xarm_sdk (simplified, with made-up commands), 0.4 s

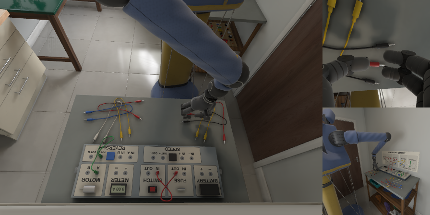R 619 -187 65, -10 -12 -99, -21 -97 14, 20, tips 0 -22 159, 15 20 160, -15 21 160. Base. Camera 961 -482 793, -49 17 -86, 21 97 8
arm.set_servo_cartesian([619.3, -186.8, 65.1, 172.1, 3.9, -13.1])
arm.set_gripper_position(112)
arm.move_thumb(0.0, -22.2, 158.6)
arm.move_index(15.2, 20.4, 160.1)
arm.move_middle(-15.2, 20.5, 159.8)
base.move(0.0, 0.0, 0.0)

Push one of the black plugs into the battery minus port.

arm.set_servo_cartesian([625.7, -186.9, 59.2, 169.8, 11.6, 13.3])
arm.move_thumb(0.0, -22.1, 158.6)
arm.move_index(15.2, 20.3, 160.2)
arm.move_middle(-15.2, 20.4, 159.9)
base.move(0.0, 0.1, 0.0)
